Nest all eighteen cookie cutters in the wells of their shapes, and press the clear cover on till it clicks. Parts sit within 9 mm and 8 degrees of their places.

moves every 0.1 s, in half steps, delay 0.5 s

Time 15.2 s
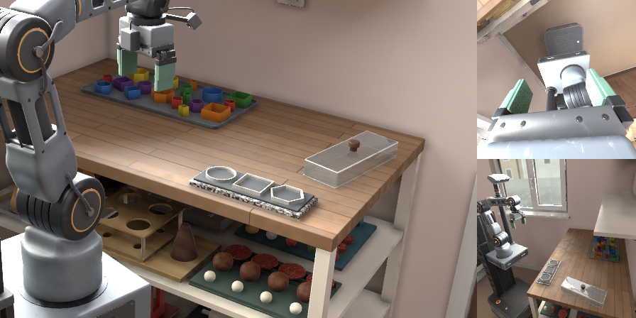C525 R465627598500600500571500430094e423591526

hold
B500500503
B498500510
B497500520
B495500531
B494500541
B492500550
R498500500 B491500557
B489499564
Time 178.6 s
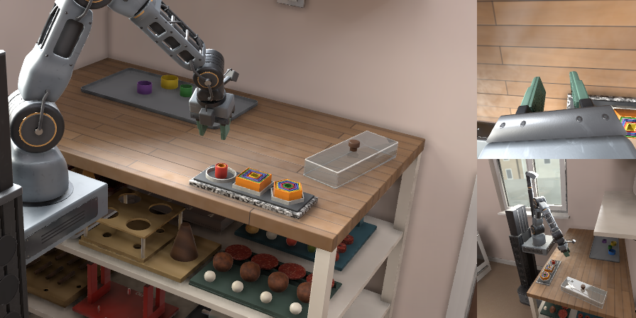C525 R499690693511592538596501470044e431593645

R479500609
R479500611
R479500611504500499500
R477500611
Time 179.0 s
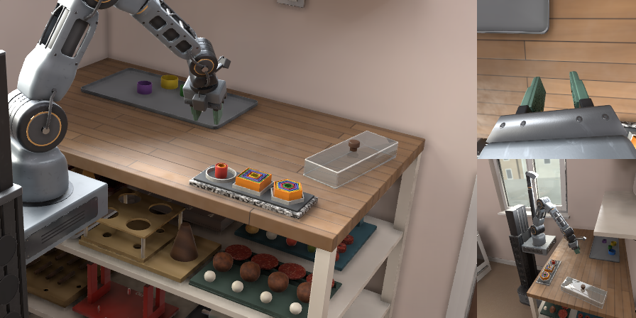C525 R494690716512591539595500470044e432596654

R477500611504502499500
R479500611
R479500609504500499500
R479500609
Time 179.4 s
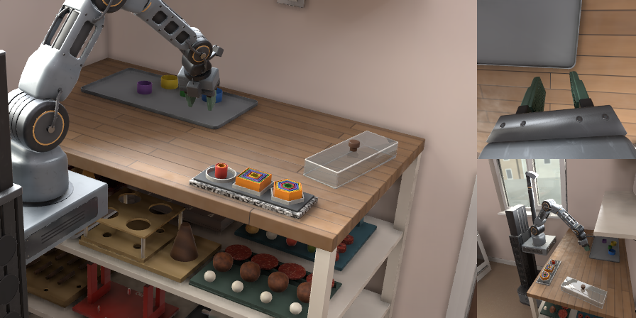C525 R489690740512591540595500470044e433600665

R477500611504500499500
R477502611
R480504603
R485506589503500497500
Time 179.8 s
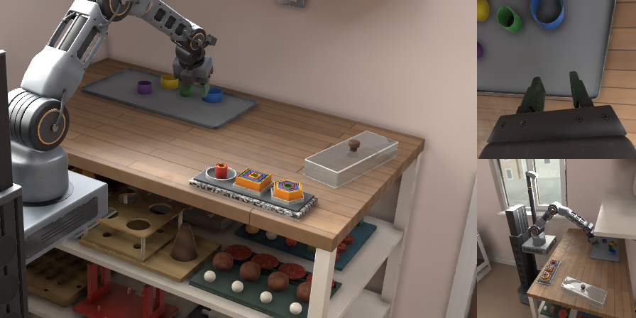C525 R485690763513590542595500469044e434608678

R490510568
R493516544502500500500
R497516523
R498508511
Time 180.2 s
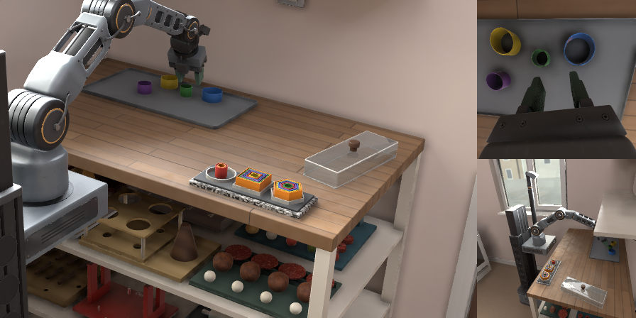C525 R480690787513589543595501469044e434622691

hold
hold
hold
hold
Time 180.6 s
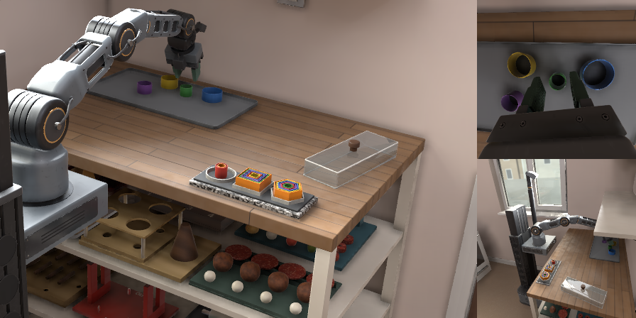C525 R477693799514589544595500469044e434639701

R502512500
R502526500502500500500
R502536500
R500536500500500500495
R500528500
R500516500500500500495
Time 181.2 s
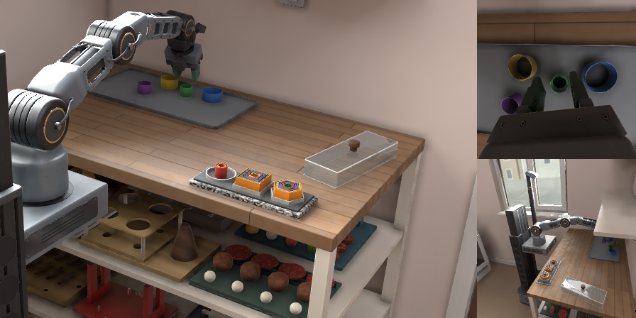C525 R477693800514589544595500469044e434642702

hold
R500502498500500500495
R500500500500500500495
R500500500500500500495
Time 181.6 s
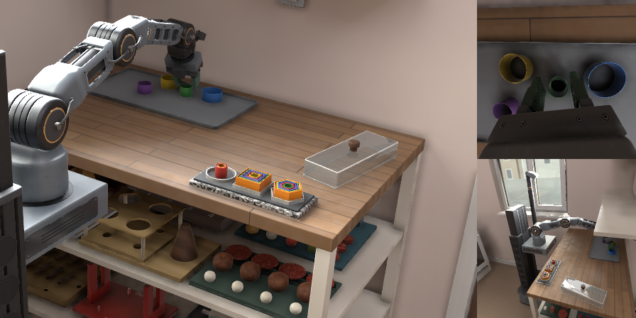C525 R478699800514588545595500469044e435644702

hold
R500500500500500500495
R500498500500500500504
hold
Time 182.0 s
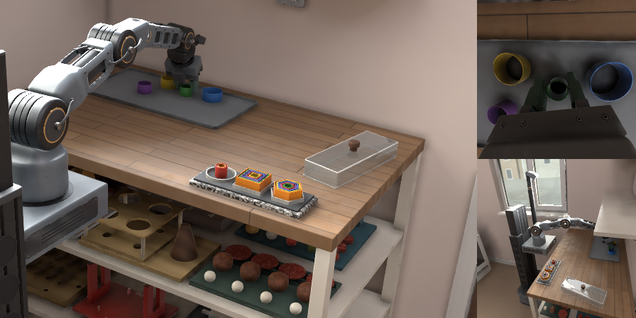C525 R478702800514588545595500469037e435644702

R500500500
R500498500
R500480500
R502458498
R503448487
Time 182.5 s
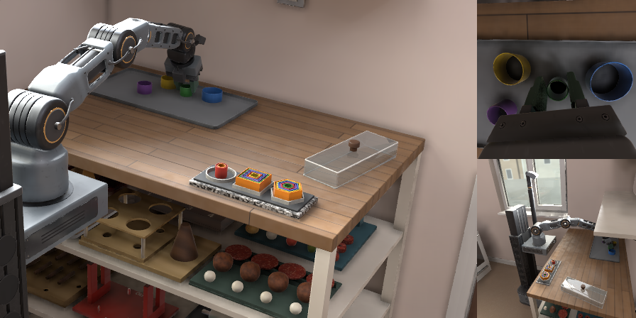C525 R478701800514588545595500469036e435644702

R507450474
R509456449
R515462427
R520470405
R522478395
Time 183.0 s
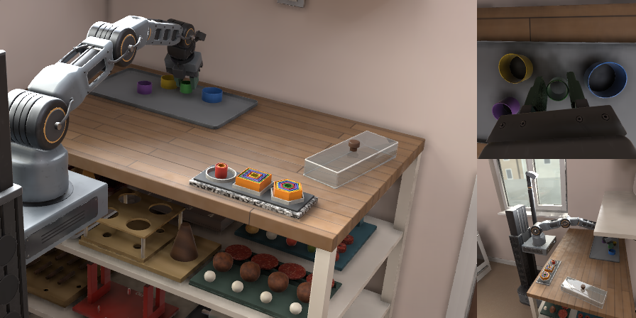C525 R478697800514588545595500469036e434642702

R521490391498498500500
R523496389
R523502389
R523502389
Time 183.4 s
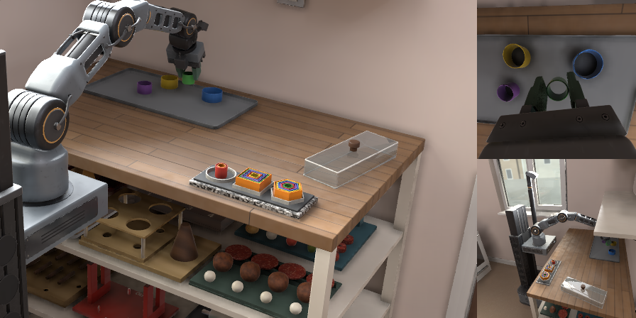C525 R479688790514588545595500469036e434626694

R523502389
R525500388
R523500391
R523502391
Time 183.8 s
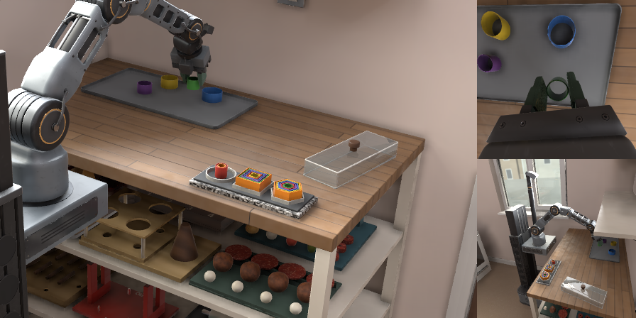C525 R484685768514588545595500470036e433609680

R523502391
R523500391
R523500391
R523502391498498500500
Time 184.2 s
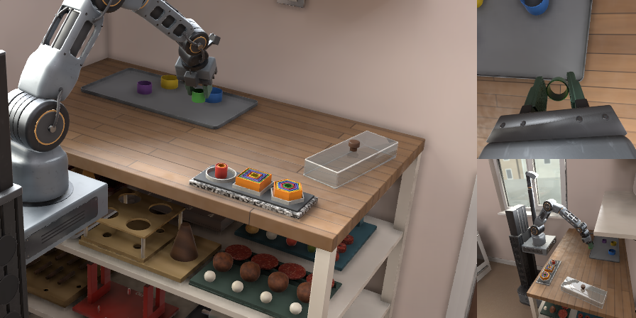C525 R489685744514588545595500470036e432600666

R525502390
R525500390
R523500391
R524500392
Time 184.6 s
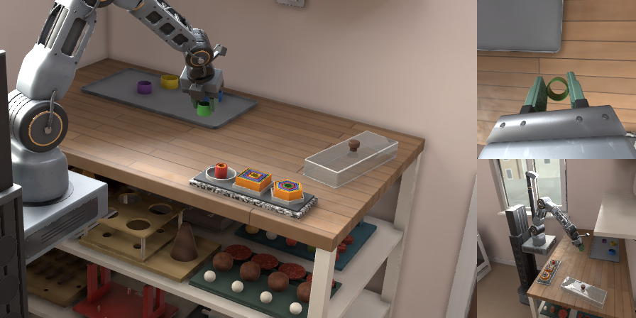C525 R493685720514588546595500470036e430595655

R524502392498500502500
R524502392
R522504405
R520510422
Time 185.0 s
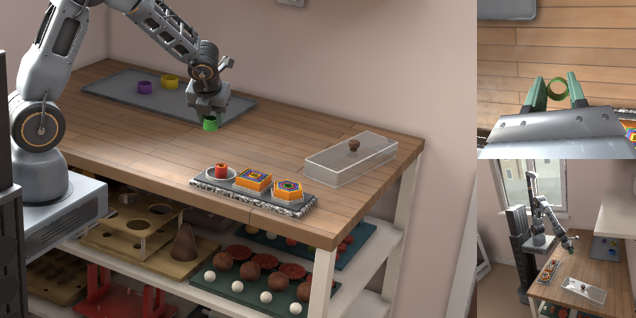C525 R498685697514588545596500471036e428592645

R515516446
R509516465
R504512483
R503506493
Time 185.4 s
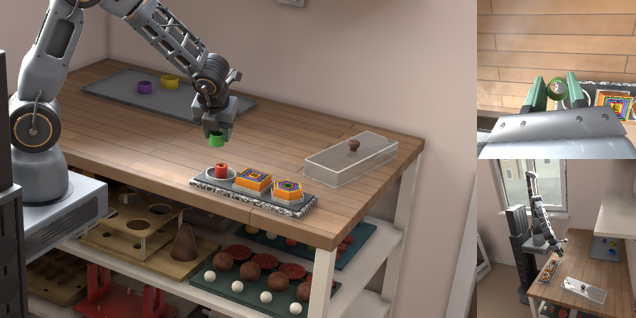C525 R503685674513588545596500471036e429591639

hold
hold
hold
R500506500500498500500
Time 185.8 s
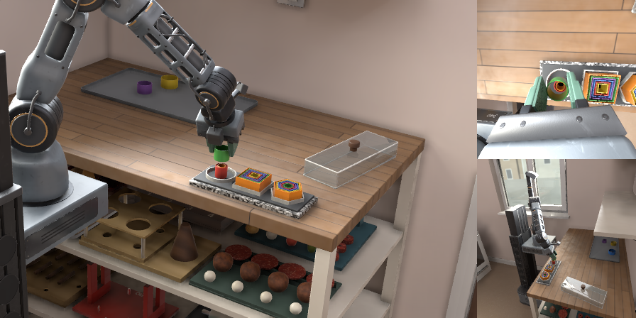C525 R505688661513588545596500471036e432592635

R500514498
R500524498
R500532500
R500534500
R500532500
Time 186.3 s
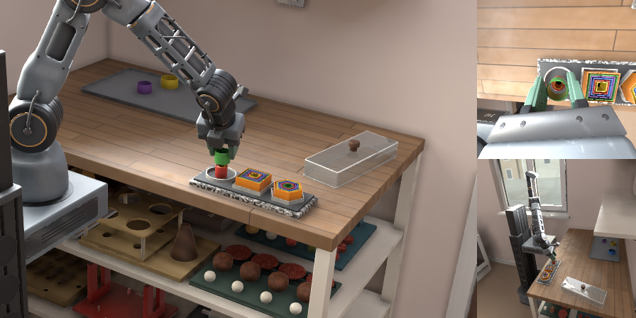C525 R506689660513588545596500471036e432593635

R500520500
R500512500
hold
hold
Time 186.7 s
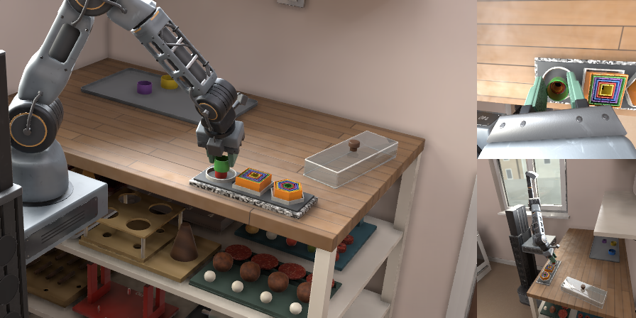C525 R506694660513588545596500472036e435594635

R500502500498500500510
R500502500498500500508
hold
R500502500500500500500
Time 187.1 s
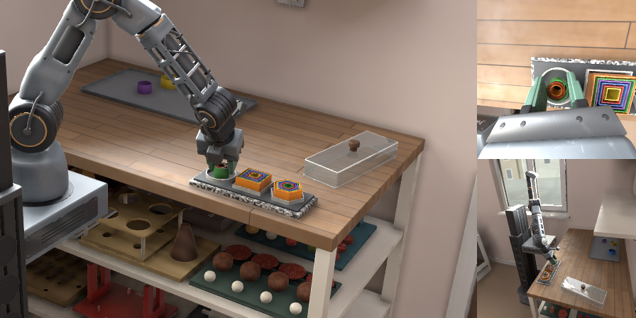C525 R506698660513588545596500472036e438595635

hold
hold
R500496500
R500480500
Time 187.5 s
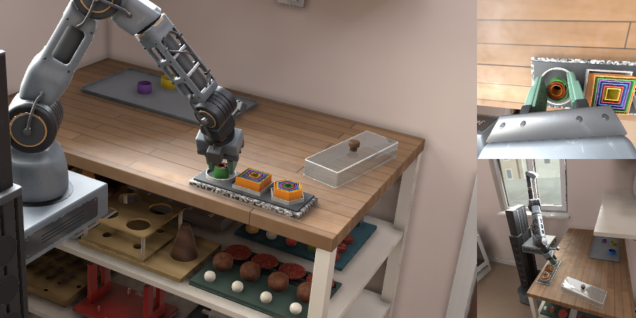C525 R506698660513588545596500472037e438595635

R498460502500500500508
R494458511
R489468525
R482484547498500500500
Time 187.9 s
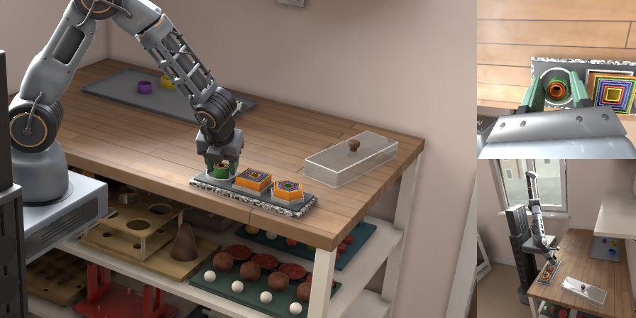C525 R506698660513588545596500472044e438595635

R472494568
R464500586498498500500
R459500595498498500500
R456500600496500501500
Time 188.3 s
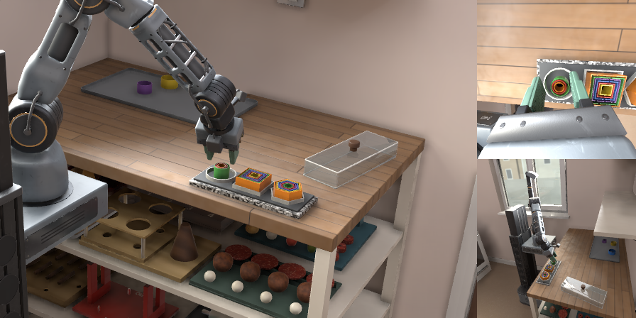C525 R505691661513588545596500471045e434593635

R457500602496500501500
R457500602
R457500602498498502500
R457498602
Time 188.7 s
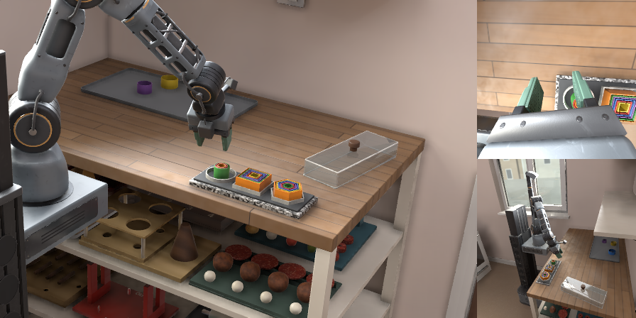C525 R499690677513589543596500472052e429592639

R457500602498498500500
R457500604
R457500604498500500500
R459500601497500503500
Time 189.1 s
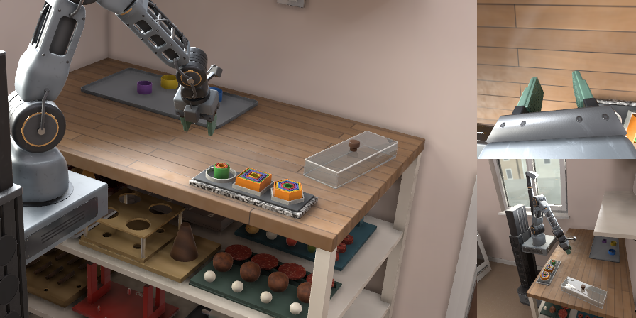C525 R489690699512590541596500472052e426591645

R459500601
R457500604498498500500
R457500604498498500500
R457500602498498500500
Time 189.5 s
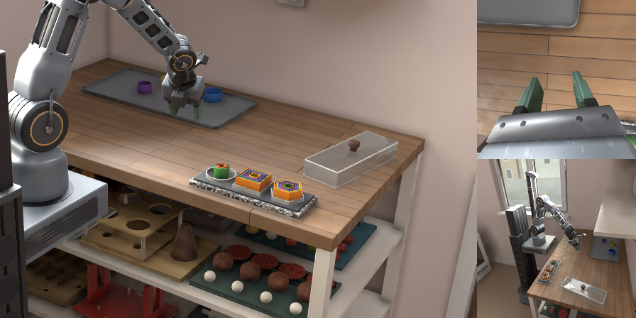C525 R480690720511591539596500473052e425593653

R457500602498498500500
R457500602498500500500
R457502602498500502500
R457502602498498502500
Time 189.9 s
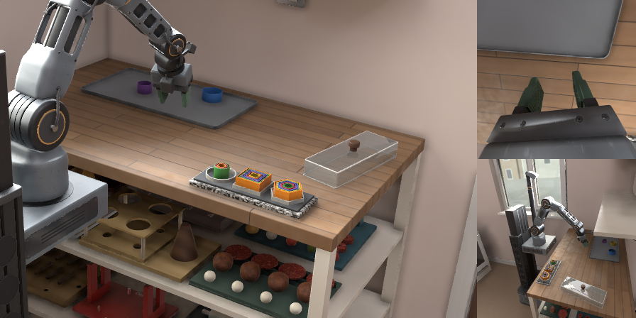C525 R471690742510592537596500474052e425597664

R457500604498498500500
R459500603498500500500
R458502599498500500500
R464506586498498500500
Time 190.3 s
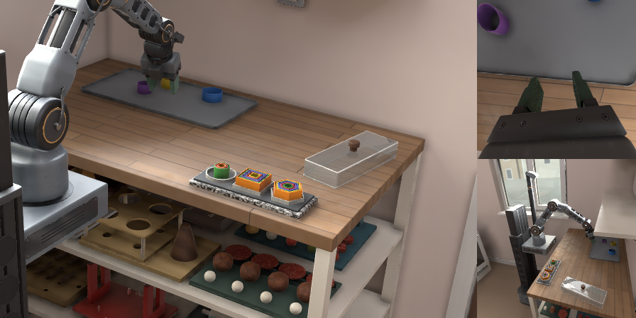C525 R462690764510593535597500474052e424604677

R471510572498498500500
R481514551
R487516534
R494510518
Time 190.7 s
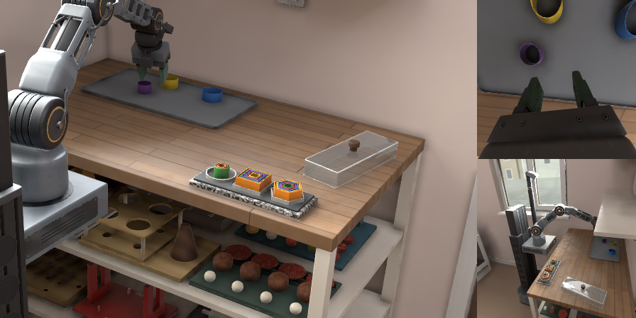C525 R453690786509594532597500474052e423616691

hold
R500500502
hold
R500500500
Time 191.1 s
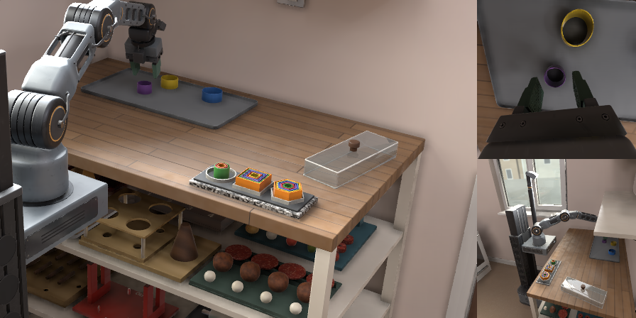C525 R447693799508595531597500475052e421632702

hold
hold
R500512500
R500524502
R500536502
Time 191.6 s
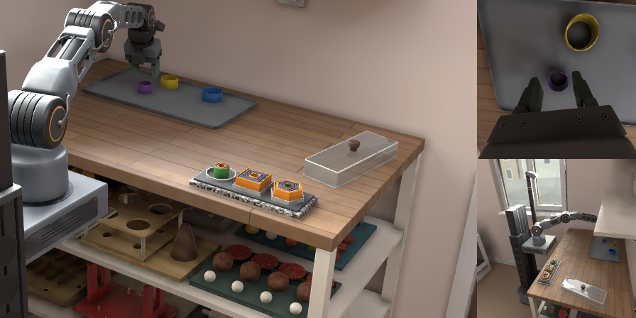C525 R446694801508595531597500475052e421636704

R500538500500500500495
R500528498
R500514500500500500495
R500504500500500500495
hold
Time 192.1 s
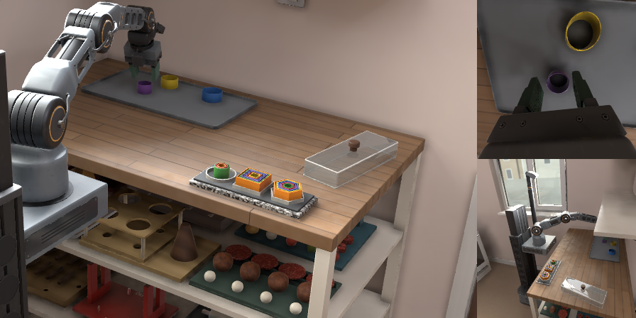C525 R446696801508595531597500475052e421637704

R502500500500500500495
hold
hold
R500500498500500500495
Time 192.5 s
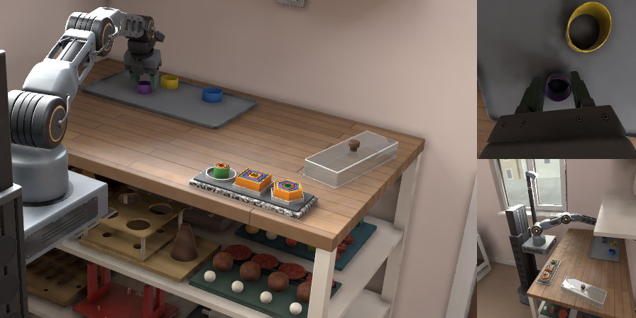C525 R446702801508595531597500475047e421639705

hold
R500500500500500502495
hold
R500500500500500500504
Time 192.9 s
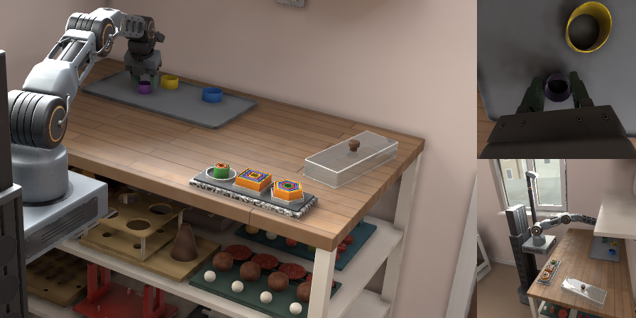C525 R447702801508595531597500475045e421639705

hold
hold
R500478500
R502458500
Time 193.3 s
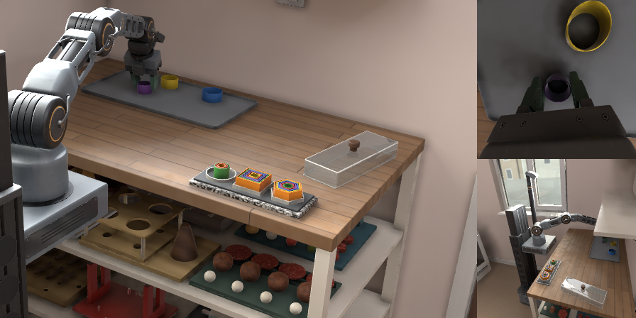C525 R446702801508595531597500475045e421639705

R506446489
R511452475
R520456453500502500500
R530462432
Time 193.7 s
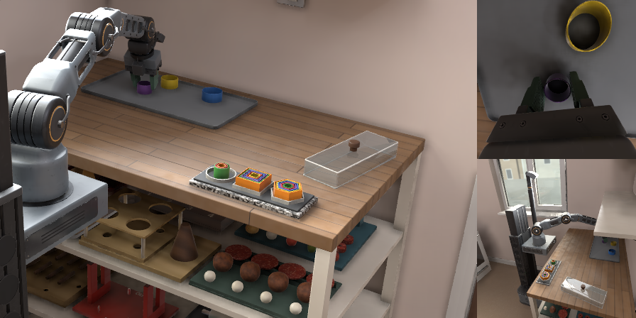C525 R446702801508595531597500475044e421639705

R536470414
R540478403
R543488398
R543496396
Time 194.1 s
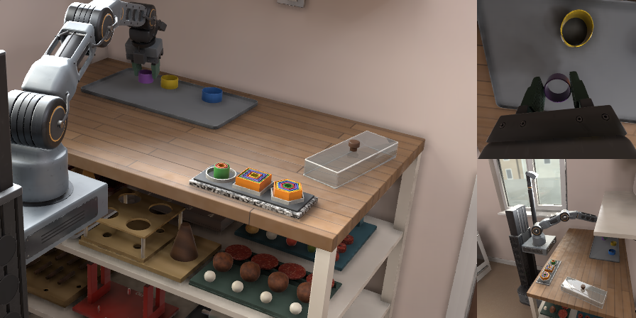C525 R448691798508595532597500475044e421632702

R543500396498502500500
R543500396
R543500398
R543500398
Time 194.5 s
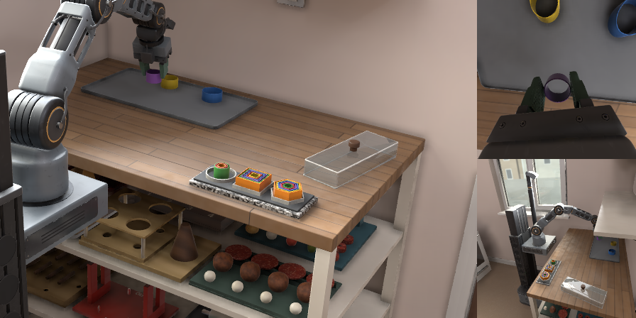C525 R456686779508594532597500475044e423614690

R543500398
R545500398498502500500
R543500398
R543500398
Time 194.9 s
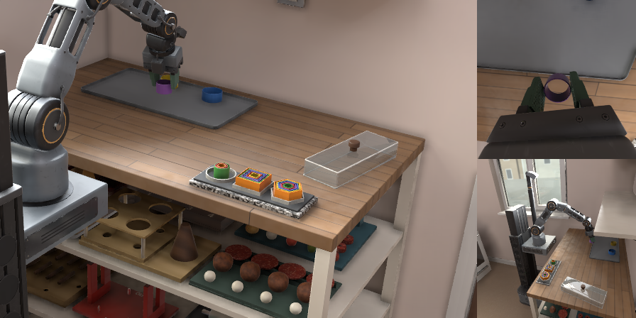C525 R465685757508594532597500474044e424603676

R543500398
R543500398
R543500398498502500500
R545500398
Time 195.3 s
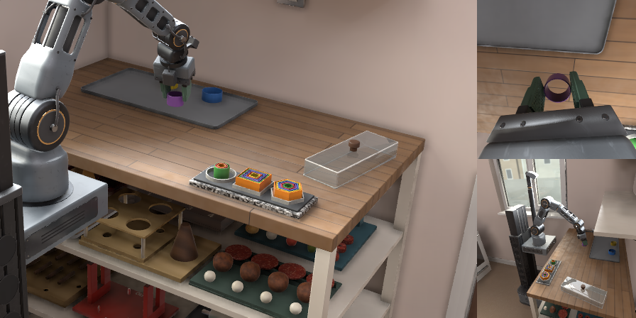C525 R474685735508595531596501473044e425596663

R546500400
R545500398
R543500398500502500500
R543500398
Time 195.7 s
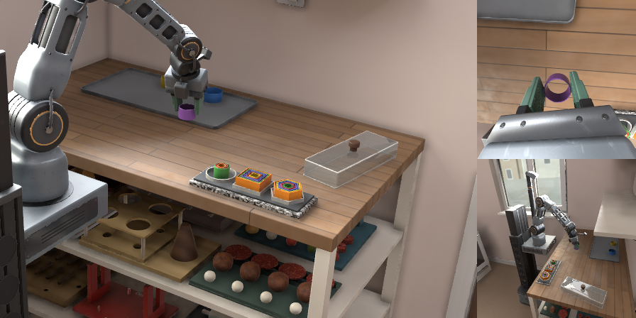C525 R483685713508595531596501473044e425593653

R545500398
R546500402
R538506414
R531512428
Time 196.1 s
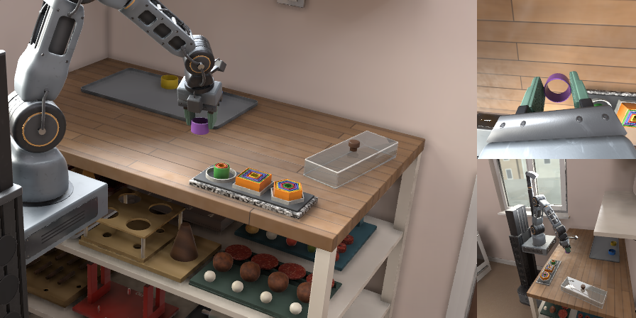C525 R492685691508595531596501472044e425591645

R524514450498502498500
R515516468
R509512484
hold
